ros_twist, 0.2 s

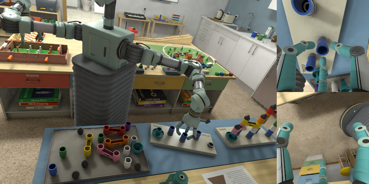R 164 -587 249, 0 0 -100, 0 100 0, 142, tips 0 -82 147, 71 41 147, -71 41 147. L 110 655 80, 0 1 -100, 52 85 0, 43, tips 0 29 146, 26 -15 146, -25 -14 146. Base. Camera 906 669 777, -76 -33 -55, -50 85 17

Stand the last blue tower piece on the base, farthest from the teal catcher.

right_twist: {linear: {x: 0.000, y: 0.000, z: 0.000}, angular: {x: 0.00, y: 0.00, z: 0.00}}
right_gripper: {position: 0.142}
right_thumb: {thumb_x: 0.000, thumb_y: 0.000, thumb_z: 0.000}
right_index: {index_x: 0.000, index_y: 0.000, index_z: 0.000}
right_middle: {middle_x: 0.000, middle_y: 0.000, middle_z: 0.000}
left_twist: {linear: {x: 0.060, y: -0.042, z: 0.158}, angular: {x: 0.00, y: 0.00, z: 0.00}}
left_gripper: {position: 0.044}
left_thumb: {thumb_x: 0.000, thumb_y: 0.000, thumb_z: 0.000}
left_index: {index_x: 0.000, index_y: 0.000, index_z: 0.000}
left_middle: {middle_x: 0.000, middle_y: 0.000, middle_z: 0.000}
cmd_vel: {linear: {x: 0.000, y: 0.000}, angular: {z: 0.00}}
